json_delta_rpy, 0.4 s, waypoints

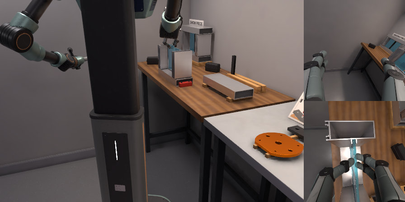R 674 -149 1086, 36 3 -93, 43 -89 14, 0, tips 0 -8 143, 12 9 145, -12 9 145. L 379 333 1057, 98 0 -20, 8 -94 34, 126, tips 0 75 145, 12 -74 147, -12 -74 147. Base. Camera -1037 -304 1386, 92 16 -37, 16 -99 -4

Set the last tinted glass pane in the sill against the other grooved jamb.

{"right": {"position": {"x": 0.3, "y": 2.1, "z": -7.9}, "rotation": {"roll": -0.1, "pitch": -0.3, "yaw": -0.2}, "thumb": {"thumb_x": 0.0, "thumb_y": 24.1, "thumb_z": -14.4}, "index": {"index_x": 0.0, "index_y": -21.5, "index_z": -11.2}, "middle": {"middle_x": 0.0, "middle_y": -21.7, "middle_z": -11.3}}, "left": {"position": {"x": -0.1, "y": -0.4, "z": 0.2}, "rotation": {"roll": 0.5, "pitch": -0.4, "yaw": -0.5}}, "base": {"forward": 0.3, "left": -0.2, "turn_left": 0.0}}
